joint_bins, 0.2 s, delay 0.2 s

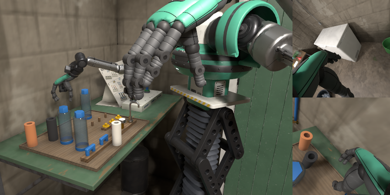R joints 11 42 0 98 19 -79 39, 494 -451 190, -1 -1 -100, 82 -57 0, 57, tips 15 11 124, 24 82 125, 6 82 125, -10 40 66, -21 39 60. L joints 21 70 16 112 72 -96 15, 418 426 462, 0 0 -100, -100 0 0, 96, tips 15 12 123, 21 -106 124, 4 -106 125, -13 -107 122, -28 -104 102. Torso joints 433. Base. Camera 587 703 542, -41 -86 -30, -90 43 1

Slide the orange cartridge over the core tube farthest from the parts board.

159 113 110 91 127 141 113 151 128 128 128 128 128 128 128 128 128 128 128 128 128 128 128 128 128 128 128 128 128 128 255 128 128 128 128 128 128 128 128 128 128 128 128 128 128 128 128 128 128 128
